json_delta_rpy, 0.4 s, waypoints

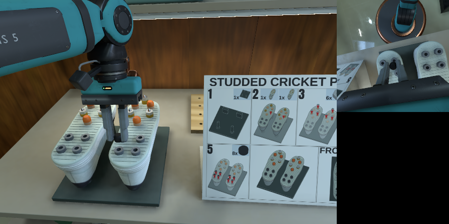R 294 -222 187, -25 7 -97, 30 95 -1, 20. Base. Camera -83 -265 478, 82 -15 -55, -21 -98 -5

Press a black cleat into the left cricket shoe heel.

{"arm": {"position": {"x": -3.1, "y": 4.8, "z": 0.0}, "rotation": {"roll": 0.5, "pitch": -0.2, "yaw": -0.1}, "grip": 0.09}, "base": {"forward": 0.2, "left": 0.0, "turn_left": 0.0}}
